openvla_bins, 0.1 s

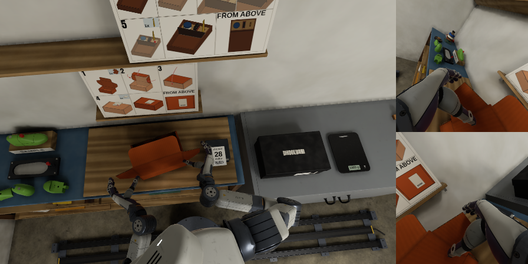R -18 93 1083, -66 -43 61, 69 -67 27, 96, tips 15 -12 123, 21 106 124, 4 106 125, -13 107 122, -27 102 104. L -320 205 1020, -5 -78 63, 99 -10 -5, 96, tips 15 12 123, 21 -105 124, 4 -106 125, -12 -107 122, -28 -103 103. Base. Camera 1236, 0 -37 -93

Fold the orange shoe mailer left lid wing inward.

130 130 124 129 126 140 255 128 128 128 128 128 128 128 128 128 128 128 128 128 128 128 128 128 128 128 128 128 255 128 128 128 128 128 128 128 128 128 128 128 128 128 128 128 128 128 128
